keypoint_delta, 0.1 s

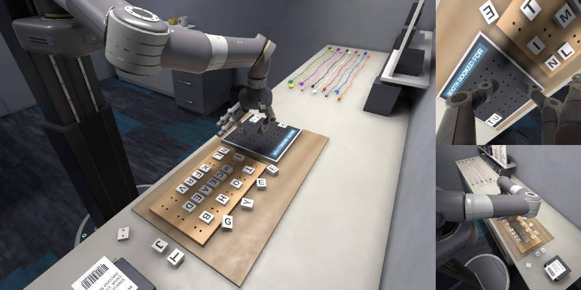R 121 499 746, 1 100 1, -100 1 -5, 36, tips 0 -31 175, 30 123 158, 0 29 178, -30 124 157. Camera 1373, -1 60 80, 100 2 0

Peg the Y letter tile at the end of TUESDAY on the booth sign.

R491500440495501513501500482t500500500i500502499m500500500r500500500
